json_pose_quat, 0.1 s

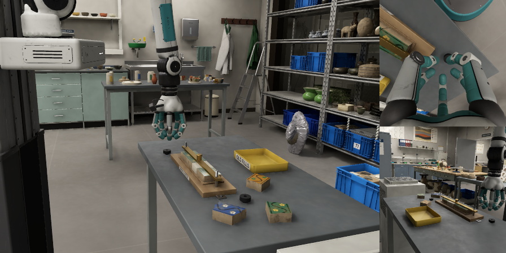R 386 220 80, 0 0 -100, -2 100 0, 35, tips 0 -26 146, 24 -8 146, 15 21 146, -15 20 146, -24 -8 146. Base. Camera 406 -988 397, 4 97 -23, 100 -4 2
{"arm": {"position": [0.386, 0.220, 0.080], "rotation": [0.001, -0.010, 1.000, 0.001], "gripper": 0.035, "thumb": [0.000, -0.026, 0.146], "index": [0.024, -0.008, 0.146], "middle": [0.015, 0.021, 0.146], "ring": [-0.015, 0.020, 0.146], "little": [-0.024, -0.008, 0.146]}, "base": [0.000, 0.000, 0.000]}

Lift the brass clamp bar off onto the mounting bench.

{"arm": {"position": [0.412, 0.171, 0.100], "rotation": [0.001, 0.188, 0.982, 0.000], "gripper": 0.030, "thumb": [0.000, -0.023, 0.145], "index": [0.021, -0.006, 0.145], "middle": [0.014, 0.018, 0.145], "ring": [-0.013, 0.017, 0.145], "little": [-0.021, -0.007, 0.145]}}
